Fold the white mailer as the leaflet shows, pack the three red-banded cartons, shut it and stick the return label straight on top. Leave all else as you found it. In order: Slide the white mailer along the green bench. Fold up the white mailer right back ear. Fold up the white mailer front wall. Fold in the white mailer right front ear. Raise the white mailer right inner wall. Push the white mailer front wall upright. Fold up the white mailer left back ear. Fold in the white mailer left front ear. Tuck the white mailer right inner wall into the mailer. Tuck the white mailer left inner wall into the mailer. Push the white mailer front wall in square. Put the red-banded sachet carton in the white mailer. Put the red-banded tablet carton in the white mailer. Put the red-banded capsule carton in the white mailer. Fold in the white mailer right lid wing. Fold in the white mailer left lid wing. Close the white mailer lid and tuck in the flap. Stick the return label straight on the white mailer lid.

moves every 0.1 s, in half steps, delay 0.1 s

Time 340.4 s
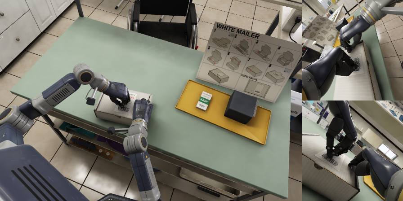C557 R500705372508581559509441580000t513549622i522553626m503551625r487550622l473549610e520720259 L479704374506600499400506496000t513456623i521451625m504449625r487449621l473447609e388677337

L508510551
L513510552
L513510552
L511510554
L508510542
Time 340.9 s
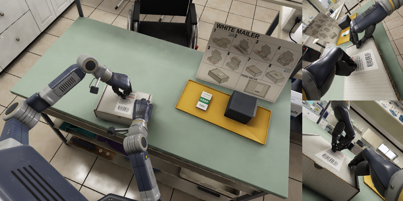C557 R500705372508581559509441580000t513549622i522553626m503551625r487550622l473549610e520720259 L481704386505600498400505496000t513456623i521451625m504450624r487449621l473447609e395673341

L504510524
hold
hold
hold
R501518504 L500486506
R501496504t503498500l500501500 L497462506t504490496i500503499m500502499
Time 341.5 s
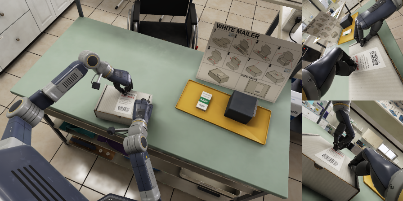C557 R500705372508581559509441580000t513549622i522553626m503551625r487550622l473549610e520720259 L481704390505600498400505496000t513456623i521451625m504450624r487449621l473447609e398672343

R507472499t502490502i500501500m500504501r500505500l497508501 L483446494t503499499i500495501m500495500r499493501l498493501
R514454486t502478503i501517501m499519501r499522502l497518502 L460448480t503517501i501481502m500484501r500485501l498484502e463480497
R530448462t502470502i500527500m499530502r500530500l500526501 L432456466t502530502i500472501m500472502r500474500l500475500e441490486
R545454444t501475500m501520499l501521499 L414466459t501528501m500480500r501481500l501481499
R555460439i499515498m501512498l502515498 L408472459t500516500i499484498m500487499l501490499
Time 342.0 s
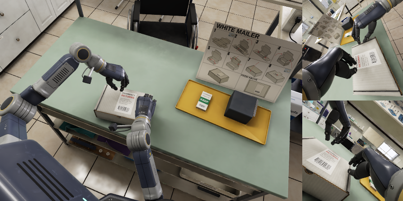C557 R504697369507583556510444582025t515527625i522566627m503568627r487569623l470567612e520720262 L473692387505600499400505496022t515471624i522435627m504433626r487433622l471431611e390668342

R558462442t500495500r501504499l501508498 L408476461r500494499l501494499
R557464444r500502500l501505499 L410478463i500497499e438506460
R553466445 L408476461e438500457
R533478465 L407474460r500499500
R510492487 L414476464
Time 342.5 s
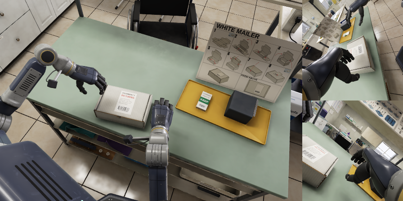C557 R519686353507582556510443582052t515513624i521581625m504580625r487581622l472583609e520721256 L447685377505600499400505496052t515487624i521420625m504420625r487419621l473417609e371670330

L448486479
L484496493
hold
hold
hold
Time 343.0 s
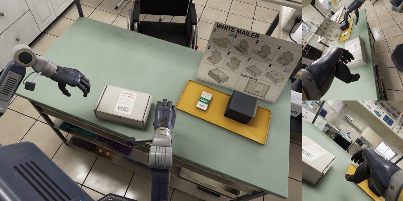C557 R520685352507583556510444582052t515514625i521581625m504580625r487581622l473583609e520721257 L435682372505600498400505496052t515487624i521420625m504420625r487419621l473417609e365671324

hold
R500500494
R501498493
hold
hold
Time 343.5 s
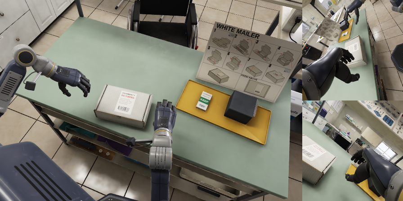C557 R520685351507583556510444582052t515514625i521581625m504580625r487581622l473583609e520721256 L435682372505600498400505496052t515487624i521420625m504420625r487419621l473417609e365671324

hold
hold
hold
hold
hold
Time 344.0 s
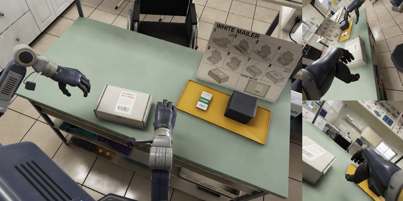C557 R520685351507583556510444582052t515514625i521581625m504580625r487581622l473583609e520721256 L435682372505600498400505496052t515487624i521420625m504420625r487419621l473417609e365671324

hold
hold
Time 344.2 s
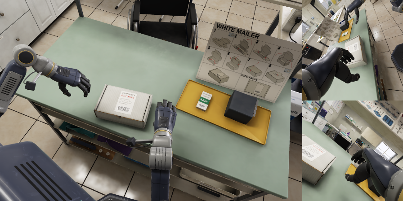C557 R520685351507583556510444582052t515514625i521581625m504580625r487581622l473583609e520721256 L435682372505600498400505496052t515487624i521420625m504420625r487419621l473417609e365671324

hold
hold
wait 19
L500498497
done
